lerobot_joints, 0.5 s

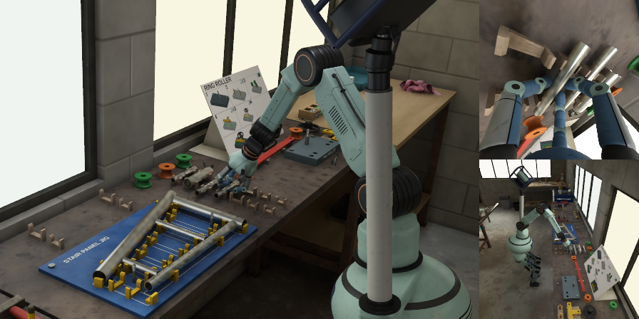R joints 27 35 102 62 18 -83, 543 -230 847, 47 0 -88, 88 0 47, 20, tips 0 -21 146, 13 10 144, -13 10 144. Torso joints 239. Base. Camera -382 1378 1707, 45 -81 -38, -86 -51 7
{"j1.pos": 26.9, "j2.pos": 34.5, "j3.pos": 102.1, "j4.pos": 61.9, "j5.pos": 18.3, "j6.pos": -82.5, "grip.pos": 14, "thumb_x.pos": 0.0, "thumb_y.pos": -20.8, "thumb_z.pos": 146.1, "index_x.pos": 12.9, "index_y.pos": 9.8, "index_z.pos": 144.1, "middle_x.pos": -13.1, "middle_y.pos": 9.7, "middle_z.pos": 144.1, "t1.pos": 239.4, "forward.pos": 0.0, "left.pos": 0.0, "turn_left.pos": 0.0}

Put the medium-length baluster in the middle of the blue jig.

{"j1.pos": 27.0, "j2.pos": 32.7, "j3.pos": 102.2, "j4.pos": 57.4, "j5.pos": 19.5, "j6.pos": -78.2, "grip.pos": 3, "thumb_x.pos": 0.0, "thumb_y.pos": -11.1, "thumb_z.pos": 142.2, "index_x.pos": 10.9, "index_y.pos": 3.9, "index_z.pos": 142.3, "middle_x.pos": -10.0, "middle_y.pos": 4.9, "middle_z.pos": 142.6, "t1.pos": 239.4, "forward.pos": 0.1, "left.pos": 0.1, "turn_left.pos": 0.0}
